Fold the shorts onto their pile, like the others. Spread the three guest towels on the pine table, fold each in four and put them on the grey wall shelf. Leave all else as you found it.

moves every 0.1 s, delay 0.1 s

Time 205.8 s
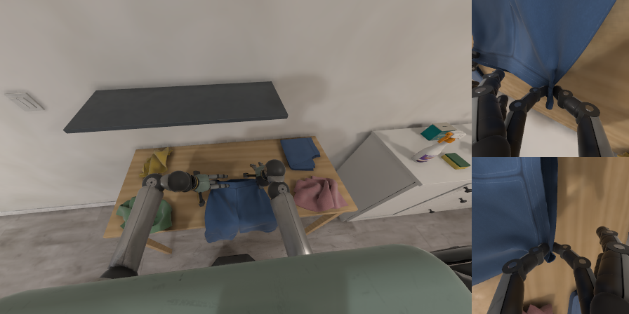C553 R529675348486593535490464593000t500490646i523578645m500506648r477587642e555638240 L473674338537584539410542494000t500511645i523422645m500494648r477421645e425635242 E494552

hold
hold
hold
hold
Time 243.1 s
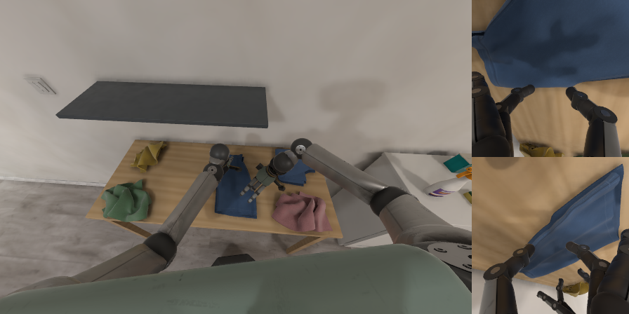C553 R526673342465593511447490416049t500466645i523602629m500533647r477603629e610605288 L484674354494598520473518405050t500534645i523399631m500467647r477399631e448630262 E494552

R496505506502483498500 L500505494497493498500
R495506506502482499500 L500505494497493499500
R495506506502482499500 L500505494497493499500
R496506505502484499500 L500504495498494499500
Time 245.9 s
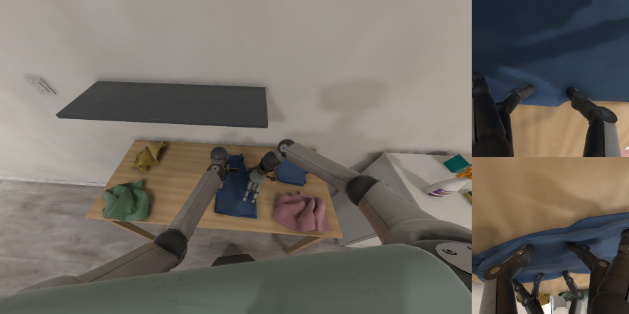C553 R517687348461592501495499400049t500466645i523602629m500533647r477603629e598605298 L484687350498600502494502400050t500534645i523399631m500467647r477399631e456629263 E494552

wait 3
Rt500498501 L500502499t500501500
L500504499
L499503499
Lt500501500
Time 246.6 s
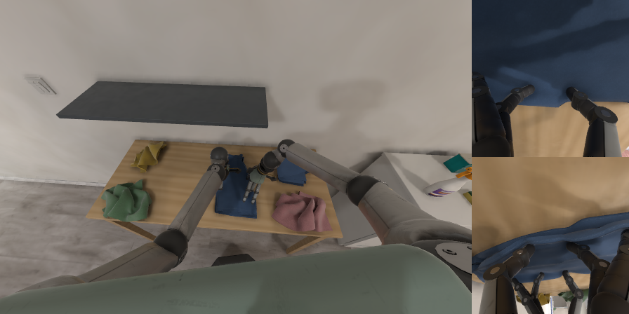C553 R517687348461592501495499400050t500466645i523602629m500533647r477603629e598605298 L484688350498600502493502400050t500535645i523399631m500467647r477399631e456629264 E494552

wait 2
Rt500503500m500496500 Lt500497500i500498498m500503500r500499499
Rt500505500m500495500 Lt500495500m500505500
hold
R499503498t500505500m500495500 Lm500505500r500498498
Rt500505500m500495500 Lt500495500m500505500
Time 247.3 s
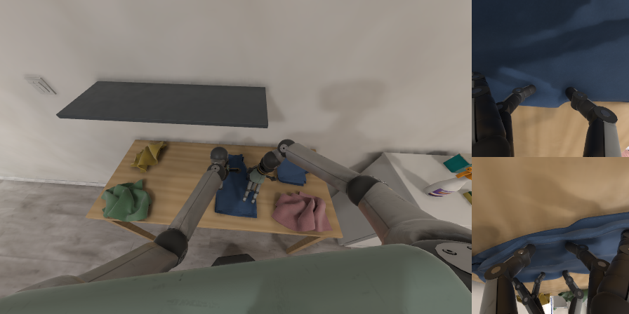C553 R517687348461592501495499400045t500468645i523602629m500531647r477603629e598605298 L484688350498600502493502400046t500533645i523400632m500470647r477400631e456629264 E494552

Rt500505500m500495500 Lm500505500
Rt500505500m500495500 Lt500495500m500505500
Rt500505500m500495500 Lm500505500
Rt500505500m500494500 Lt500495500m500505500
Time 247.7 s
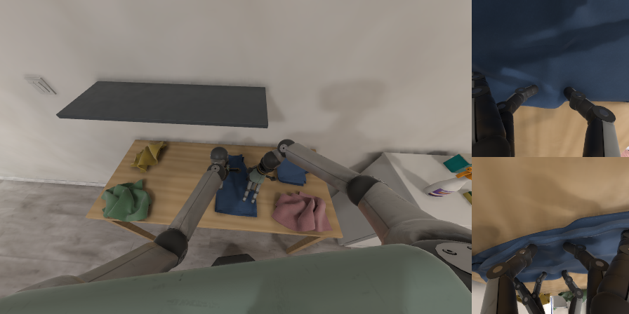C553 R517687349461592501495499400039t500470645i523602629m500527647r477603629e598606298 L484688350498600502493502400039t500530645i523400632m500473647r477400631e456629264 E494552

Rt500505500m500494500 Lm500506500
Rt500505500m500494500 Lt500496500m500506500
Rt500505500m500494500 Lt500496500m500506499
Rt500505500m500494500 Lt500496500m500506499
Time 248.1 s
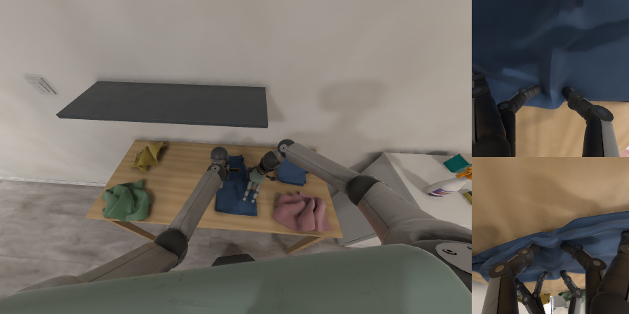C553 R517687349461592501495499400032t500474645i523602629m500523647r477603629e598605298 L484688350498600502494502400032t500527645i523400632m500477647r477400631e456629264 E494552

Rt500505500m500494500 Lt500496500m500506499
Rt500505500m500493499 Lt500496500
Rt500506500m500493499 Lt500496500m500505500
Rm500493499 Lt500496500m500505500
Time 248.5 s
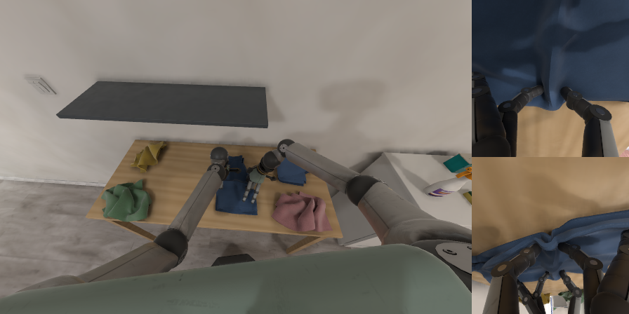C553 R517687349461592501495499400024t500477645i523602629m500519647r477603629e598605298 L484688350498600502493502400025t500525645i523400632m500482646r477400631e456629264 E494552

Rt500501500m500494500 Lt500496500m500505500
Rm500494500 Lt500496500m500506500
Rm500494500 Lt500496500
Rm500493499 Lt500496500m500506499
Rt500502499m500497499 Lt500495500m500507499
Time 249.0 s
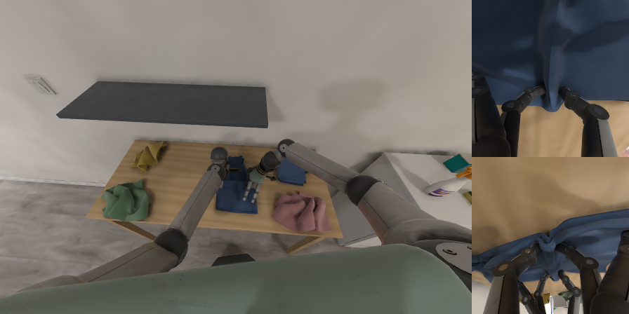C553 R517687348461592501495499400017t500478645i523602629m500513648r477603629e598605298 L484688350498600502493502400017t500521645i523400632m500486647r477400631e456629264 E494552

Rt500512496i500498502m500484493r500498502 Lm500507499
Rt500521492i500494505m500471484r500495504 Lt500499500m500504499
Rt500527487m500464476r500494505 Lt500490497i500499499m500516493r500499499
Rt500524488i500494505m500469479r500494505 Lt500480492i500502501m500530484r500502501
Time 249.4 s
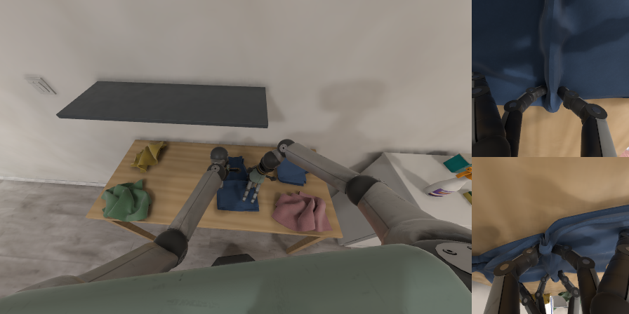C553 R517687349461592501495499400005t500482644i523599632m500505644r477600632e598605298 L484688350498600502493502400014t500520645i523400632m500489647r477400631e456629264 E494552

Ri500494505r500494505 Lt500473487i500505504m500537475r500505504
Ri500493505r500494505 Li500506505m500532478r500506505
Rt500523489i500493505r500493505 Li500504503r500505503
Ri500493504 Li500503502r500503502
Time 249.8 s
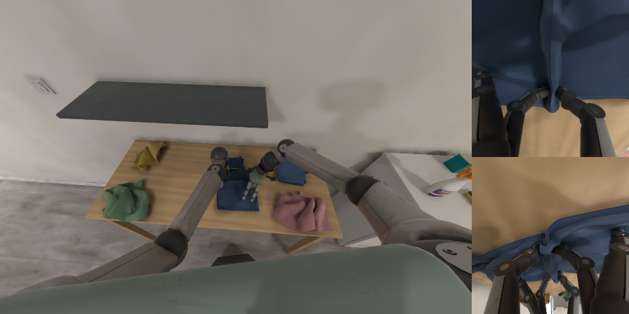C553 R517687348461592501495499400004t500483643i523594637m500505644r477594636e598606298 L484688350498600502494502400002t500515644i523407637m500496644r477407637e456629264 E494552

Ri500493504 Li500503502r500503502
Ri500493504r500497502 Li500503502r500506504
Ri500493504 Li500503502r500505503
Ri500493504 Lr500503502
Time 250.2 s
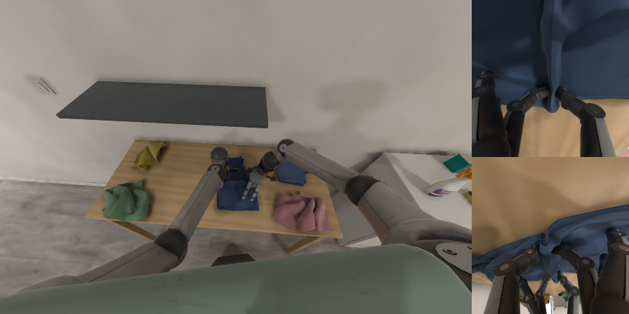C553 R517687348461592501495498400004t500483644i523589640m500505644r477589640e597605298 L484688350498600502494502400002t500515643i523410640m500496644r477411640e456629264 E494552

Ri500493504 Lr500502501
Ri500493504 Lr500502501
Lr500501501
Lr500502501
R501501498 L499500499r500501500
R501499498501500500500 L499497499501500500500r500499499
R501494498502501500500 L498492498502500500500r500501500
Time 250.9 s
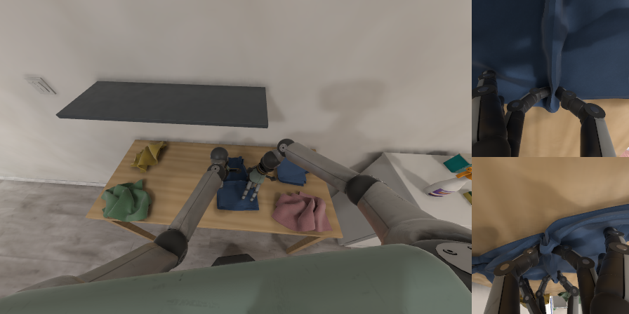C553 R517687348461592500495498400004t500483644i523586641m500505644r477587641e597605298 L484688350498600502493502400002t500515644i523412641m500496644r477416643e456629263 E494552

R501489497 L498486496503500500500r500503502
R500484496503501499500i500496502 L499482496504500500500r500504502
R501480497504501499500i500497501 L499479496505500501500
R501479496503501500500 L498478495505500501500
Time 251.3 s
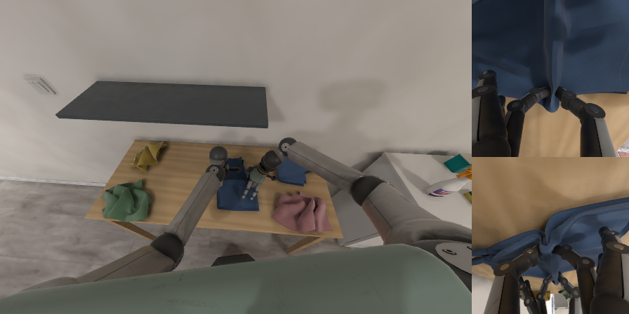C553 R517682347461592504494501400004t500483644i523581644m500505644r477587641e600605297 L484682349498600508494507400002t500515643i523412641m500496644r477418644e453630261 E494552

R501479495503501500500i500497501 L499478495505500500500r500501500
R501478495503502499500 L499478494506500500500r500502501
R501478494503502499500 L500478493506500500500
R502477494504501498500 L500479493506500500500r500503501
